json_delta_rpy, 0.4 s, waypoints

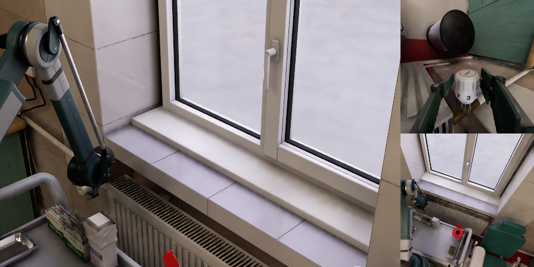R 774 494 809, 7 63 -77, -1 78 63, 77. Camera -235 -1253 2148, 60 64 -49, 72 -69 -1

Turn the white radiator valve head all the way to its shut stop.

{"arm": {"position": {"x": 0.4, "y": 0.4, "z": -2.4}, "rotation": {"roll": -24.8, "pitch": 0.2, "yaw": -0.2}}}
